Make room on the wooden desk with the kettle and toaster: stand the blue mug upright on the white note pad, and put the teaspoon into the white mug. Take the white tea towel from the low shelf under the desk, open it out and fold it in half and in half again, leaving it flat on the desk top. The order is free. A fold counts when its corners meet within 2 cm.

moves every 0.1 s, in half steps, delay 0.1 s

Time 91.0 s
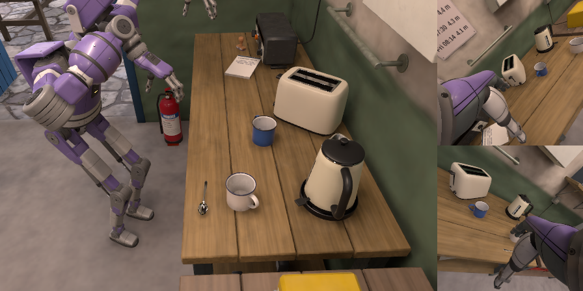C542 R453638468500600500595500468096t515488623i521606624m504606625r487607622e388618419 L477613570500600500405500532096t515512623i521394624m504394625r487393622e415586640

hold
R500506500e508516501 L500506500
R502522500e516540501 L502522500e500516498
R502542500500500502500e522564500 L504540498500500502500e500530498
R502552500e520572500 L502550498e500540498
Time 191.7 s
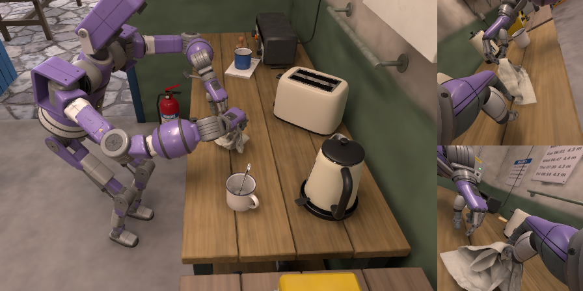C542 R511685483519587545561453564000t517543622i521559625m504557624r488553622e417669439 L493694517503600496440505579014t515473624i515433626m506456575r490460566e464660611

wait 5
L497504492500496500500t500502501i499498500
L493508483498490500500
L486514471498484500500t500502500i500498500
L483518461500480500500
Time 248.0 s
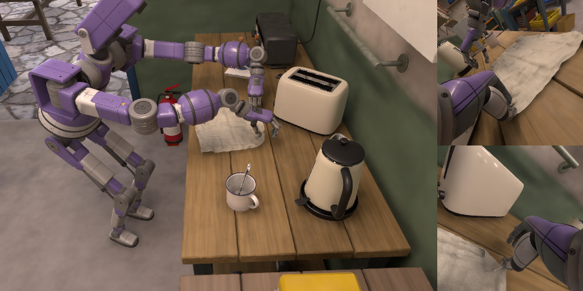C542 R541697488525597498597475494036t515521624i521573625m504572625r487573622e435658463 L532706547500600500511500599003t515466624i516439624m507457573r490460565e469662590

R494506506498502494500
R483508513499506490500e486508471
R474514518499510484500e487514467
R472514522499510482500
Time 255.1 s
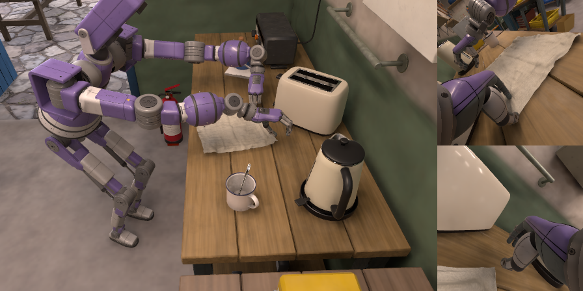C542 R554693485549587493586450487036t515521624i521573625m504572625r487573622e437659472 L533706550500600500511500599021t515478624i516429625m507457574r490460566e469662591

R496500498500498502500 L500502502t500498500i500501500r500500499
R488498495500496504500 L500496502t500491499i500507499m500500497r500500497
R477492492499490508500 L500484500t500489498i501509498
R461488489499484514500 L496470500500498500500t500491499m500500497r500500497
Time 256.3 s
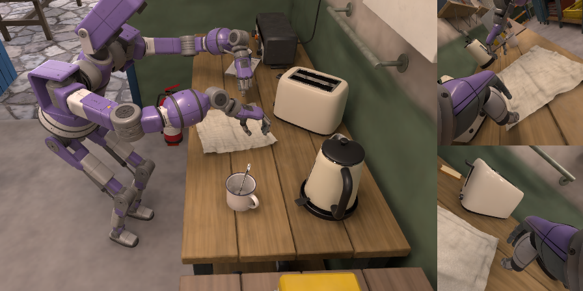C542 R526687479519598501596481519036t515521624i521573625m504572625r487573622e425649444 L518686551503600495471506596020t515478624i516429625m506457575r490460566e458665620

R453488488500484520500 L460464501494472500500
R469492491499488514500 L470474500496478502500e483484531
R482496495499492508500 L484486501498486502500
hold
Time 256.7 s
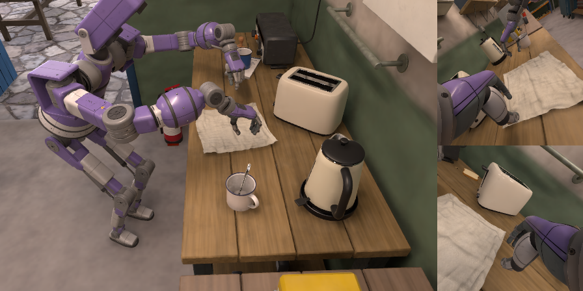C542 R518685477509600502595491528036t515521624i521573625m504572625r487573622e423648441 L511680551504600492456508589020t515478624i516429625m506457575r490460566e454663627

R498498500 L498498500
hold
hold
R496502500 L496504498500496500500
R490506499 L489506493500488500500
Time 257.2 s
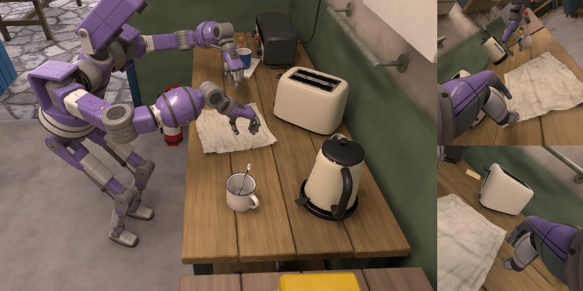C542 R518684477509600503595491529036t515521624i521573625m504572625r487573622e423648441 L511680551504600492455509589020t515478624i516429625m506457575r490460566e454663627

R482510499500500502500 L477510490502478502500
R474512498 L469514487502470502500
R470512500500500502500 L463518485502464502500
R468514497 L461520483502462502500
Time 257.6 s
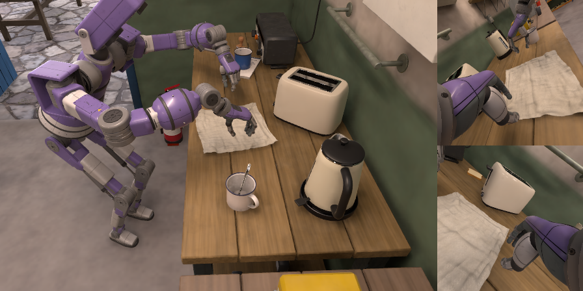C542 R514687477508600502595492529036t515521624i521573625m504572625r487573622e420649438 L506683549504600494441507580020t515478624i516429625m506457575r490460566e453663629

R468512497498500502500 L461518483502462504500
R466514497 L459520483502462504500
R468514499500498502500e480498480 L461518483502462504500
R468516499 L461518483502462502500
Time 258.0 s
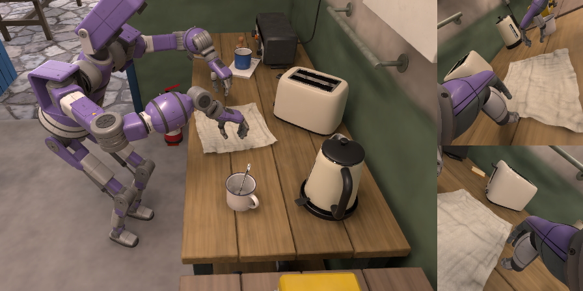C542 R506690477507600501595493529036t515521624i521573625m504572625r487573622e415650432 L497687545503600496419504558020t515478624i516429625m506457575r490460566e452664629

R468514497500500504500 L461518483502462502500
R468514499 L461520485502462504500
R468512499 L461520485502460504500
R466514497500500502500 L461518483502460504500
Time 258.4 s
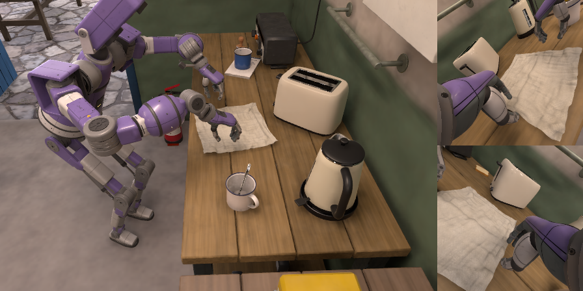C542 R499692476505600501596495529036t515521624i521573625m504572625r487573622e410651429 L489691542501600498406502534020t515478624i516429625m506457575r490460566e456667623

R466514497 L459518481502462502500e526512450
R468514499500498502500 L461518483502462502500e526504450
R470516500500498502500 L463520485502464502500e526494452
R474518498 L467520487502468502500e523488458
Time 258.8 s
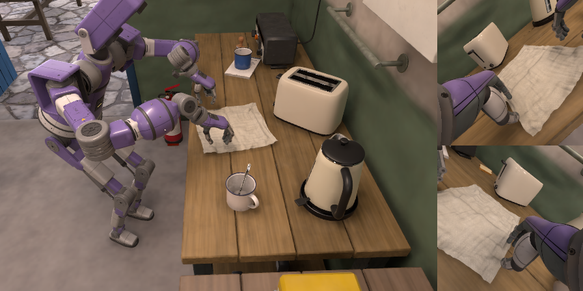C542 R493695476504600501595496530036t515521624i521573625m504572625r487573622e406652425 L480695539500600499400500507020t515478624i516429625m506457575r490460566e461669613

R480524498500500502500 L475526490502476502500e517490469
R488526499 L487528493502484502500e509492483
R494524502 L494526498e504492494
R498518500 L498518500e502490504
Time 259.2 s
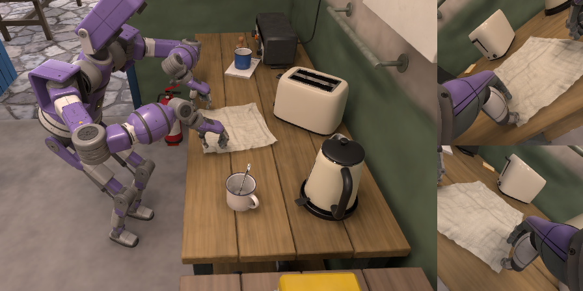C542 R490700476504600501595496530036t515521624i521573625m504572625r487573622e404654424 L477700537499600500400499494020t515478624i516429625m506457575r490460566e463667609

R500510500 L500510500
hold
hold
hold
R500504500 L500504502
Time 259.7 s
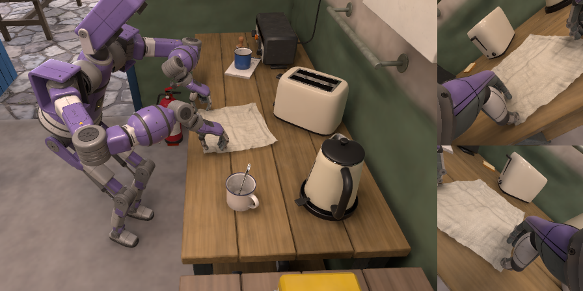C542 R490702476503600501595496530036t515521624i521573625m504572625r487573622e404655424 L477702537499600500400499494020t515478624i516429625m506457575r490460566e463666609

R502508500 L500508502e500492506
R502514500 L500514504e499488508
R502518500 L500518504e497494508
R502518500 L500516504e497498508
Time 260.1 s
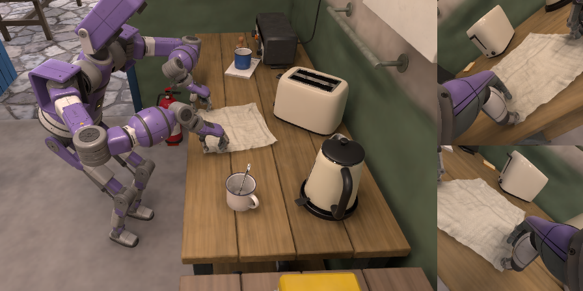C542 R490704476503600501595496530036t515521624i521573625m504572625r487573622e404656424 L477704538499600500400499494020t515478624i516429625m506457575r490460566e463665611

R502512500 L500512502
L500506502
hold
hold
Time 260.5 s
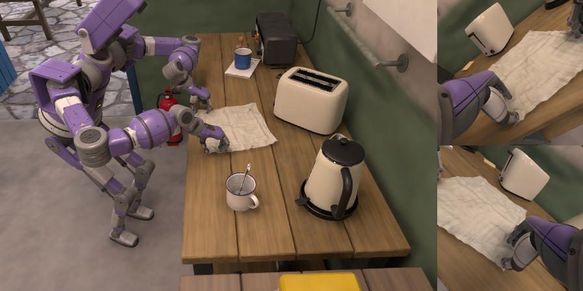C542 R490706476503600501595496530036t515521624i521573625m504572625r487573622e404656424 L477706538499600500400499494020t515478624i516429625m506457575r490460566e463665611

hold
R500502500
L500502500
R500504500 L500504500
R500506500 L500506500
R500506498t500497500i500503500m500503500r500503500 L500506502t500503500i500497500
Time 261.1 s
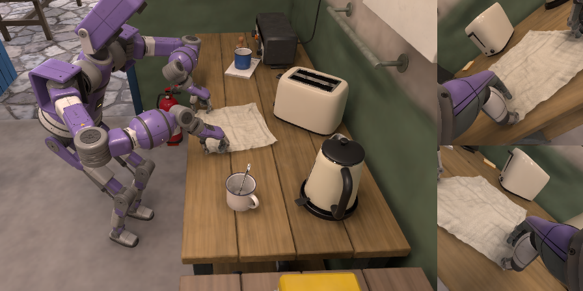C542 R490706476503600501595496530036t515521624i521573625m504572625r487573622e404657424 L477706538499600500400499494020t515478624i516429625m506457575r490460566e463665611

R500508496 L500506506i499496500
R503506492t499496500 L499506508t500504500i499496500
R503506490t499495501 L497506508i499496500
R503506488t498495501 L497506508
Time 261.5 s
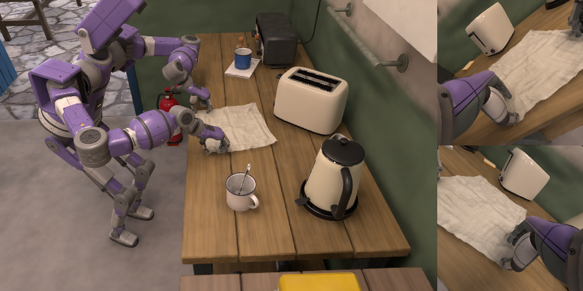C542 R490706475503600501595496530040t516520624i521575625m504575625r487576622e404657424 L477706539500600500400500494024t515480624i515426625m506457575r490460566e462665613

R501506488 L497504510i499497500
R501506490 Lt499502500
Rt497497501 L500504504
hold
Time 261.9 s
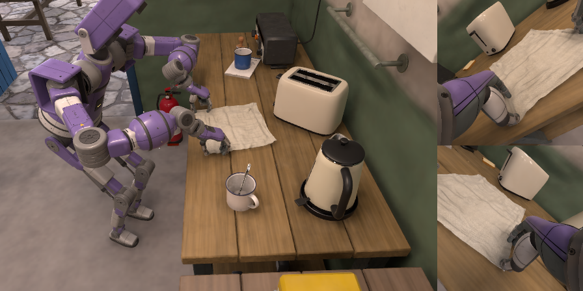C542 R491706474503600501595496530042t516518624i521575625m504575625r487576622e404657424 L476706541500600500400500494025t516481624i515424625m506457575r490460566e462665614

hold
Lt499498500i500502500m500500499
R500506498t496497500 L500502500t500493499i501507499m501500497r500500498
R500502498 L500498500t500491499i501508499r500500497
R500492498 L502490500m500500497
R504482500500500500500 L504478498t500497500m500500497r500500497
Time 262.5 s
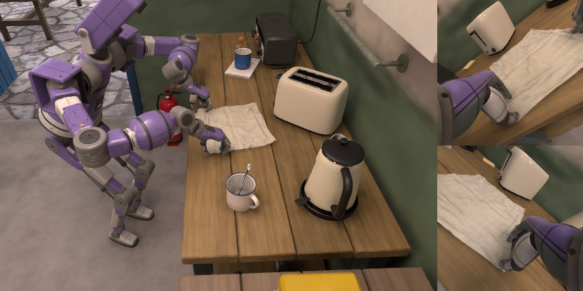C542 R491706474503600501595497530044t514517625i521575625m504575625r487576622e404656424 L476706541499600500400499494016t516475623i516431624m507457572r490460564e462665614

R515476507t501503499i500499500r500495500 L516474501500498500500t500495499i500505499m500500497r500500497
R533478513500502502500t502510499i500496500m500499500 L534478505500494502500t499505501i499496501m500500502r500500503
R555484518498506504500t502504499i500498500m500498500r500498500 L554486508500492502500m500500502
R572492522498508504500t502505499i500497500r500497500 L569492512500490500500
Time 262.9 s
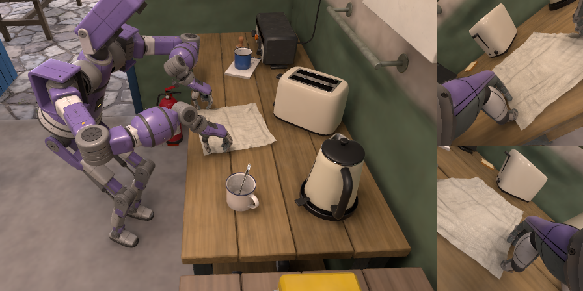C542 R494702475503600501596497529041t514519624i521574625m504575625r487572622e407655426 L479702541499600500400499493011t515471623i516434624m506457570r490460562e462663614

R578496524498506504500t502511498i500493499m500496500r500501500 L575496514500490500500m500500502
R578498524498506504500t500501500i500499500m500500501 L577498514500490500500m500500502r500500501e502488500
R567502521498506502500t500497501i500501500m500499500 L565502511498490500500m500500502
R553508516500506500500m500501500 L552508508498492498500
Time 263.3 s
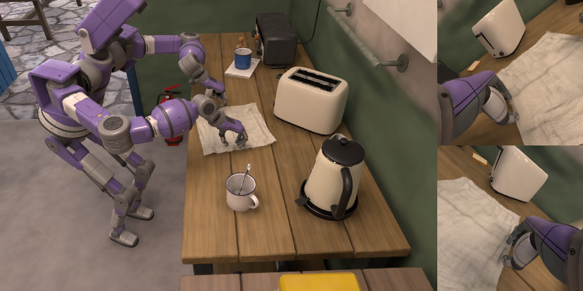C542 R511701480498600499597502524029t516527623i521569625m504572625r487572622e423654441 L496701544498600500401498485020t514478624i515428625m506457573r490460566e462661615

R531512509500504500500e524500532 L530512504
R514512503e511498515 L512512501
R504508500 L502510500500500500500
hold
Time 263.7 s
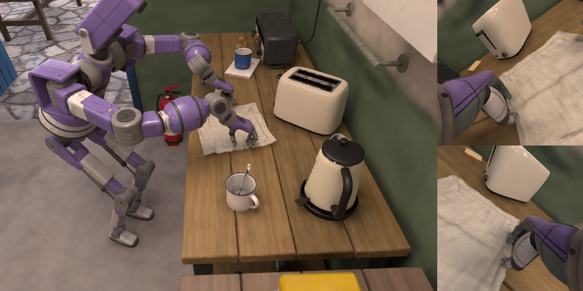C542 R517703482498600499598502522035t515522624i521572625m504573625r487572622e426654446 L502703545498600500402498482020t514478624i515428625m506457574r490460566e462661614

hold
hold
R500504500 L500504500
R502510502 L500510498
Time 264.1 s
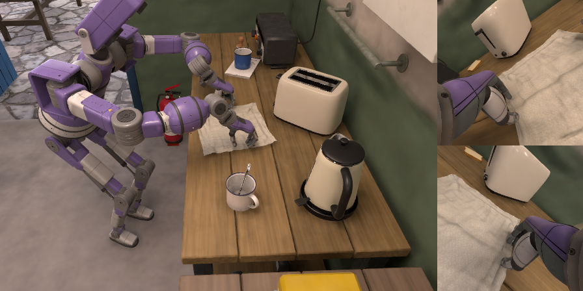C542 R517704482498600499598502522036t515522624i521572625m504573625r487572622e426655446 L502704545498600500402498482020t514478624i515428625m506457574r490460566e462662614

R504512502 L502512498
R504512502 L502510496
L500506498
hold
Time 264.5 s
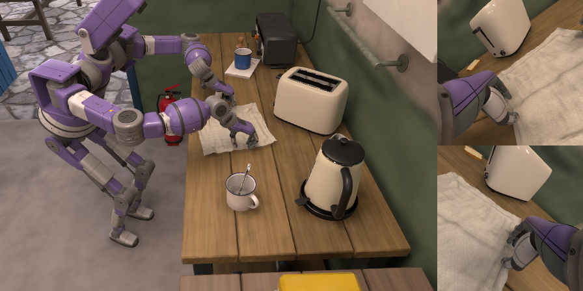C542 R517706482498600499598502522036t515522624i521572625m504573625r487572622e426656446 L502706544498600500402498482020t514478624i515428625m506457574r490460566e462663614

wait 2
R500502500 L500502500
R500506500 L500506500
R500510500 L500510500
R500510500 L500510500
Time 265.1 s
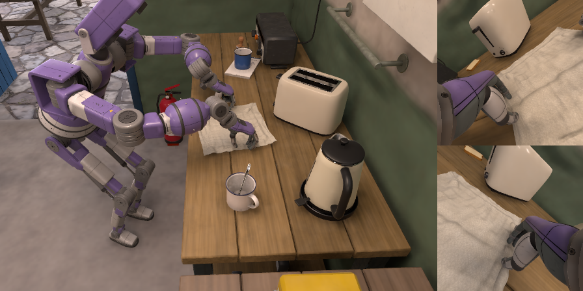C542 R517706482498600499598502522036t515522624i521572625m504573625r487572622e426656446 L502706544498600500402498482020t514478624i515428625m506457574r490460566e462663614

R498510500 L500510500
hold
R500510500 L500510500i500500501
Rt500499500i500501501 Lt501500500
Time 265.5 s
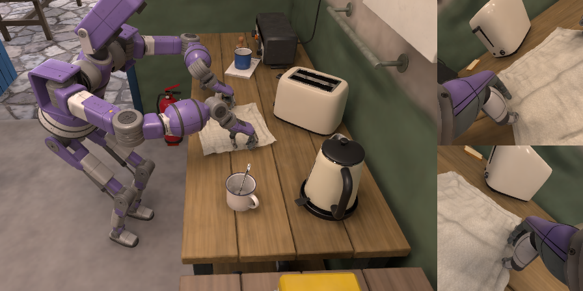C542 R517707482499600500598501522036t515521624i521572625m504572625r487572622e426656446 L502706544499600499402499482020t515478624i515429625m506457574r490460566e462663614

Rm500500501
hold
R500512500500500500500 L500512500502500500500
hold
R498512498500500500500m501500501 L498510500
Rt500502500i500499500m500499500r500495500 L500510500500500502500t500496500i500504500
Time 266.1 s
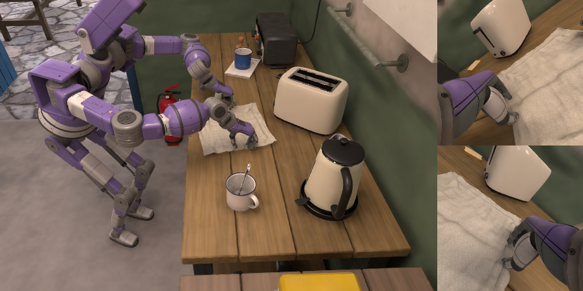C542 R517707482501600500598500522036t515521624i521571626m504572625r487572622e426657446 L502706544500600500402500482020t515478624i515429626m506457574r490460566e462663614

Rt500508499i500494499m500497499r500493500
Rt501516497i500490498m500495499 L500510500500500500500t500496500i500506500
R500512500500500500500t502522494i500487496m500494498 Lt500496500i500507499
Rt502518495i500489497m500494499r500497500 Lt500491500i501507499
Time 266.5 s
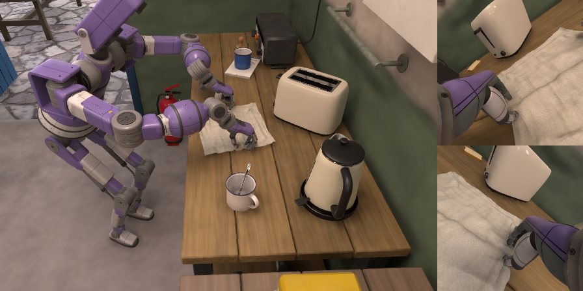C542 R517707482501600500598499522015t516535622i521563624m504567624r487566622e426657445 L502706544501600500402501482015t515475624i515433626m507457574r490460566e462664614

Rt501511496i500492498m500495499r500497500 L498510502502500500500t500490500i501507500
R500508498500500500500t500505499m500496500r500496500 L500510502t500496500
R500510500t500504499i500496499r500496500 Lt500496500i500504500
R500510500500500500500t500505499i499495499m500497500 Lt500496500i500506500
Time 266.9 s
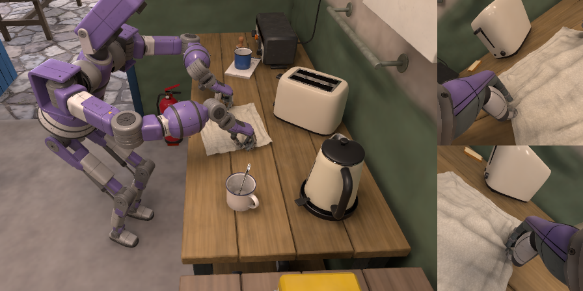C542 R517707482502600500598498522002t517543619i521557622m504562623r487562622e425657445 L502706544501600500402501482006t515469624i516439626m507457574r490460566e462664614

R500512500r500497500 Li500506500
Rt500506498i500494499m500498500 Lt501494500i501506500
R500512498t501507498i500493499m500497500r500497500 Lt501494500i501507500
Lt500494500i501507499
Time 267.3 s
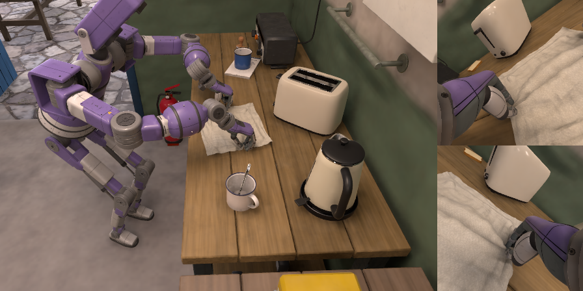C542 R517707482502600500598498522000t516543620i521557623m504559623r487559622e425657445 L502706544501600500402501482000t515466625i516446626m506457574r490460566e462664614

Rt501508497i500493498r500498500 Lt501499499
Rt501510497i500492498m500497500r500498500 Li501505499
Rr500498500 Lt501492498i501505499
Ri499491497 Lt501492499i501503499
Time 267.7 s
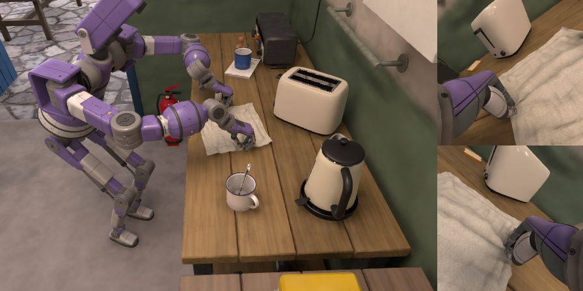C542 R517707482502600500598498522000t517542621i521556624m504558624r487556622e425657445 L502706544501600500402501482000t515465624i517450625m506457574r490460566e462664614

Rt500511496m500496499r500498500 L506508502t500496499i499497500
Ri499490497 L508508503500500502500t501500500i499492501
Rt501512496 L510508503t500504500i498488501
Rr500499500 L508506501500500504500t501499500i499492500
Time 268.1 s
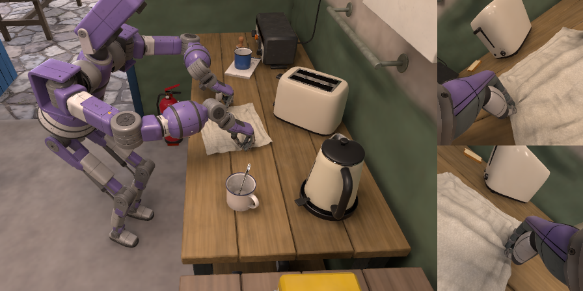C542 R517707482502600500598498522000t517542621i521556624m504556624r487554622e425657445 L502706544501600500402501482000t514464624i517450625m506457574r490460566e462663614

Rt501513495i500489496m501497499r500499500 L508506501t501504500i498487499
Rm501496499r500498500 L508506503t501500500i499491499
L510506503t501506500i498487499
Ri499489496 L510506503i499494500
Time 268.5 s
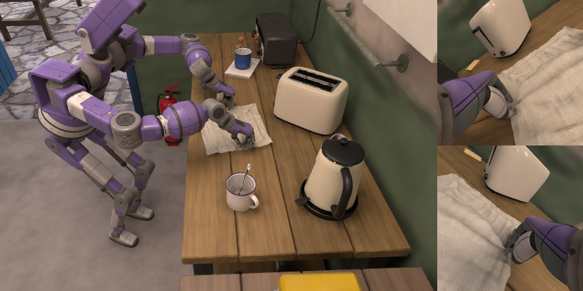C542 R517707482503600500598497522000t517542622i522556625m505555624r487553622e425657445 L504706545499600499402499482005t515467625i515438624m506457574r490460566e462663614

Rt500514495 L508506501t501509499i500495501
L506506500t501509499i500498501
Rt500514494 Lt501511499i500497501
Rt500514494i499488496m500497499r500499500 L504506500t500507500i500496501
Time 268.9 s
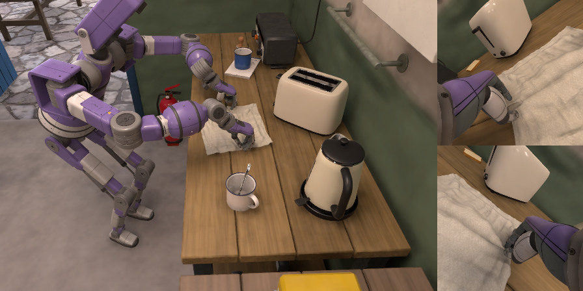C542 R517707482503600500598497522000t517543622i521556625m505554624r487552622e425657445 L505706545499600500402499482018t516478624i515432625m507457574r490460566e462663614

Lt500501501i500495501
Lt499501501i500491501
Rt500515494i499488495m500497499r500499500 Li500490501
L504508500t499500500i499490500
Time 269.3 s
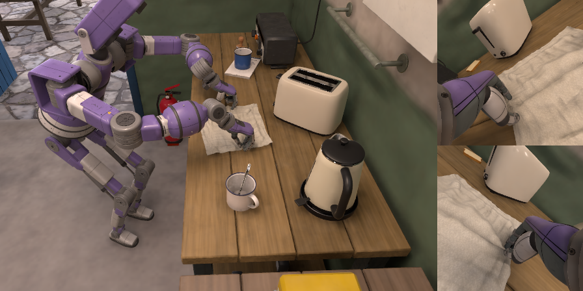C542 R517707482503600500598497522000t517542622i521555625m504554624r487551622e425657445 L505706545500600499402500482023t515481624i515428625m507457574r490460566e462663614

hold
Lt500503500i500492500
Lt500503500i500494500
L504506502t500504500
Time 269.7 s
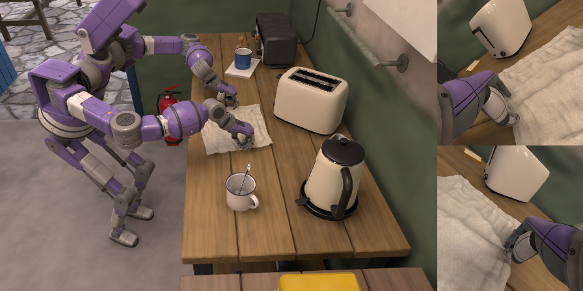C542 R517707482503600500598497522000t517542622i521556625m504554624r487551622e425657445 L505706545500600499402499482028t515482624i515421625m506457574r490460566e462663614

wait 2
Lt500501500i500498500
Lt500494499i500504500m500500499r500500499
Lt501490499i501509500m500500497r500500497
Lt501489499i501510500
L500506500m500500497r500500497
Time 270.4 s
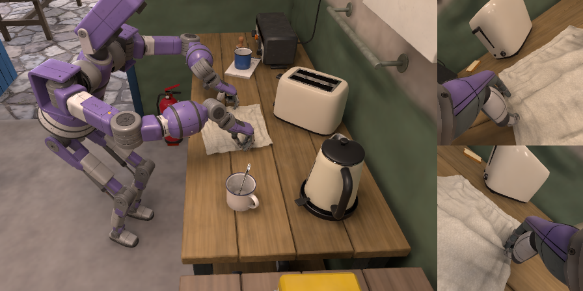C542 R517707482503600500598497522000t517542622i521556625m504554624r487551622e425657445 L506706545500600500402500482021t516476624i515425625m506457572r490460564e462663614

Lm500500497r500500497
Lm500500497
Lt499500501m500500497r500499498
L502500500t499497500i500504499m500499499
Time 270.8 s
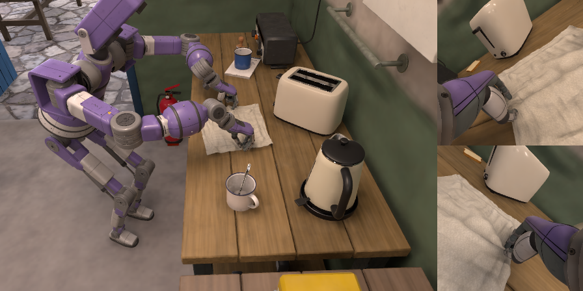C542 R517707482503600500598497522000t517542622i521556625m504554624r487551622e425657445 L505706545500600500402500482013t516471623i516430625m506457569r490460561e462663614

Lt500492498i501510498m500499499r500499499
L502498500
L502498498500500502500t500501500i500501500m500500502r500500502
Lt499511502i498492502m500501505r500501505
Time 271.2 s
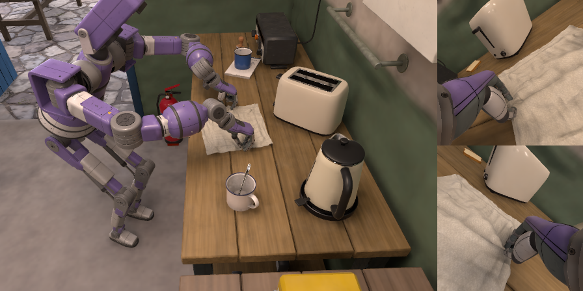C542 R517707482502600500598497522000t517542622i521555625m504554624r487551622e425657445 L505706545499600500402499482003t516465622i517438623m506456567r490459560e462663614

L504500498502502502500t499515502i498489502m500500504r500501505
L504502500i499492501m500499503r500501504
L504502498t500506501m500500502r500500502
Lm500500502
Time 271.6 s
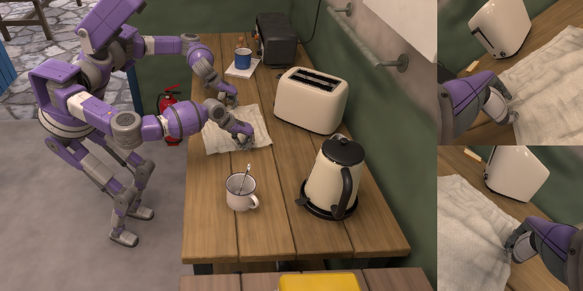C542 R517707482502600500598497522000t517542622i521555625m504554624r487551622e425657445 L506706545498600500402498483022t515479624i515428625m507456572r490460566e462663613

hold
Lm500500502
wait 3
L504502500
hold
